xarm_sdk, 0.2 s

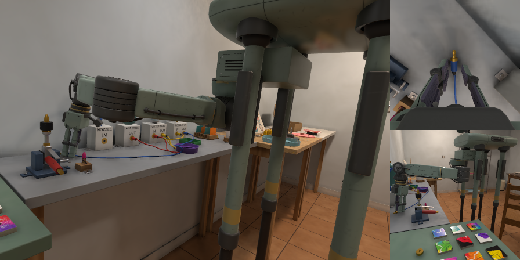R 702 282 23, 14 12 -98, 67 -74 0, 30. Base. Camera -146 640 259, 61 -78 -14, -77 -63 9
arm.set_servo_cartesian([702.3, 281.8, 22.7, 179.8, -10.4, 42.2])
arm.set_gripper_position(209)
base.move(0.0, 0.0, 0.0)

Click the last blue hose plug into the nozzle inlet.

arm.set_servo_cartesian([702.3, 281.9, 22.6, 179.8, -10.4, 42.2])
arm.set_gripper_position(0)
base.move(-0.1, 0.0, 0.0)
